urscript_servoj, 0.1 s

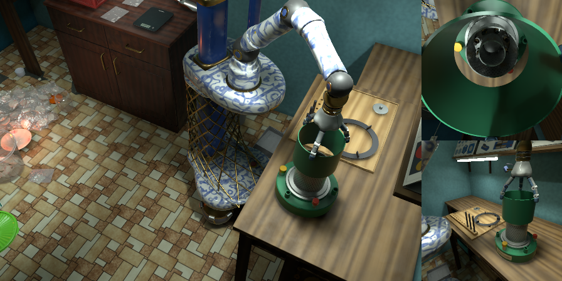R joints -7 34 -32 74 18 78 -15, 572 -112 322, 0 1 -100, 99 -16 0, 142, tips 0 -87 143, 74 41 144, -74 42 145. Torso joints 588. Base. Camera 1014 -939 1340, -51 40 -76, 62 78 0
servoj([-0.1278, 0.5860, -0.5570, 1.2918, 0.3113, 1.3535, -0.2614])
rq_move(0)
set_thumb([0.000, -0.087, 0.143])
set_index([0.074, 0.041, 0.144])
set_middle([-0.074, 0.042, 0.145])
set_torso([0.588])
set_base([0.000, 0.000, 0.0000])

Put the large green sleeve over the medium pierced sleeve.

servoj([-0.1319, 0.5818, -0.5578, 1.3013, 0.3093, 1.3414, -0.2606])
rq_move(4)
set_thumb([0.000, -0.068, 0.149])
set_index([0.052, 0.029, 0.151])
set_middle([-0.049, 0.027, 0.153])
set_base([0.000, 0.000, -0.0001])
